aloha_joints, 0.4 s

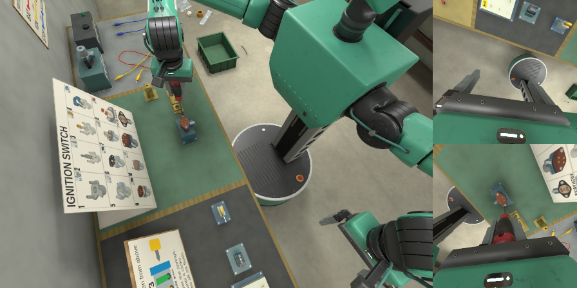R joints 107 43 -89 113 106 -97 13, 505 -169 217, -1 0 -100, 85 -53 -1, 32. L joints 9 105 14 126 116 -99 39, 372 422 255, 0 0 -100, 0 -100 0, 110. Torso joints 579. Base. Camera 631 279 765, -24 -37 -90, -87 49 3
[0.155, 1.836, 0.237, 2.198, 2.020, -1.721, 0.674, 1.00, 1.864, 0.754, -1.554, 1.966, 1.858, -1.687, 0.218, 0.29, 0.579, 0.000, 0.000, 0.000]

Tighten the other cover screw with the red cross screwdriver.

[0.156, 1.837, 0.238, 2.197, 2.023, -1.722, 0.674, 1.00, 1.808, 0.756, -1.477, 1.971, 1.830, -1.730, -0.748, 0.07, 0.578, 0.000, 0.000, 0.000]
